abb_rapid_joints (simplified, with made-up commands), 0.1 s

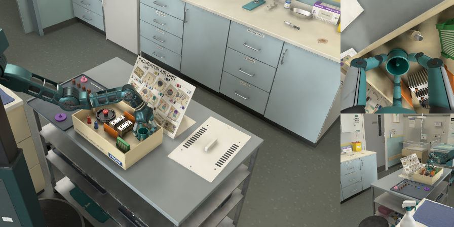R joints 75 49 52 -14 -63 -158, 215 -594 89, 0 1 -100, 9 100 1, 56, tips 0 -35 153, 32 18 153, -33 19 152. Torso joints 733. Base. Camera -1070 -787 1308, 76 4 -65, 9 -100 4
MoveAbsJ [75.0,48.6,51.6,-14.1,-63.1,-157.6], v10, fine, tool0;
g_MoveTo 56.4;
Set_thumb [0.0,-34.7,152.7];
Set_index [31.7,18.3,152.5];
Set_middle [-33.0,19.1,152.4];
Set_torso [733.3];
Set_base [0.0,0.0,0.0];

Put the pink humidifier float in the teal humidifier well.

MoveAbsJ [75.0,48.8,53.1,-13.9,-64.7,-158.1], v60, fine, tool0;
g_MoveTo 57.6;
Set_thumb [0.0,-36.7,152.7];
Set_index [32.5,18.6,152.5];
Set_middle [-32.0,19.1,152.4];
Set_base [-0.1,0.0,0.0];
